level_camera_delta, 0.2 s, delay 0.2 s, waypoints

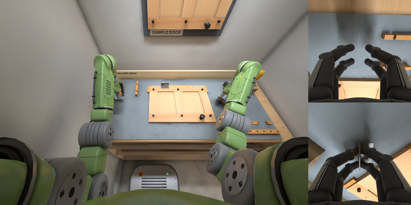R 461 629 448, 0 100 0, -67 0 -74, 0, tips 19 -6 146, 18 6 146, -18 5 145, -18 -6 145. L -220 581 429, 0 100 0, 0 0 100, 22, tips 19 19 146, 18 -19 147, -18 -20 147, -18 20 146. Base. Head 0 56. Camera 684, 0 83 56, 100 0 0

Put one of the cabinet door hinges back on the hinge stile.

R465495528500484500501t500530480i500459467m500460469r500540470 L499500500500500500501t500500500i500500501m500500500r500500500 B500500500
